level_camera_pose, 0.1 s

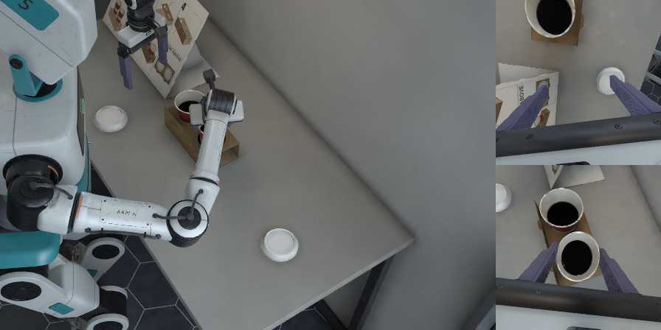R -26 1308 1177, -9 85 52, 99 0 17, 77. L -213 1270 1326, 0 100 0, -64 0 -77, 121. Base. Camera 1428, 4 78 62, 100 -5 0
R493827544491585552599500517077 L447818581500600500436500423121 B500500500

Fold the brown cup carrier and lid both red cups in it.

R493829544491585552599500517075
